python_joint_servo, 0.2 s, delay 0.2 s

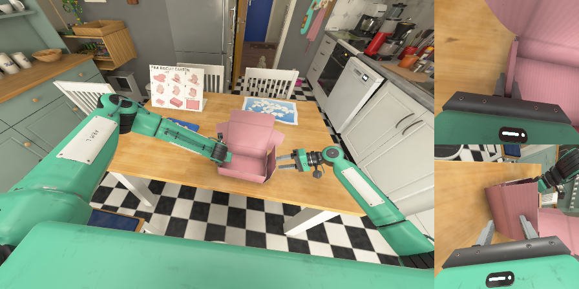R joints 19 47 -25 95 103 -69 19, 557 -249 94, 11 84 -53, 8 53 85, 58. L joints 85 17 -123 97 43 -55 98, 610 30 27, 50 -7 -86, -14 -99 0, 9. Torso joints 656. Base. Head 6 49. Camera 132 6 684, 66 7 -75, 11 -99 0
right.servo_j([0.336, 0.819, -0.435, 1.652, 1.803, -1.203, 0.340])
right.gripper.move(0.058)
left.servo_j([1.490, 0.294, -2.148, 1.698, 0.747, -0.967, 1.712])
left.gripper.move(0.009)
torso.move(0.656)
base.move(0.000, 0.000, 0.000)
head.move(0.108, 0.848)

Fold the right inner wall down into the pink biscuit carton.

right.servo_j([0.441, 0.791, -0.564, 1.715, 1.592, -1.201, 0.541])
left.servo_j([1.485, 0.294, -2.151, 1.695, 0.732, -0.966, 1.720])
left.gripper.move(0.006)
head.move(0.106, 0.847)
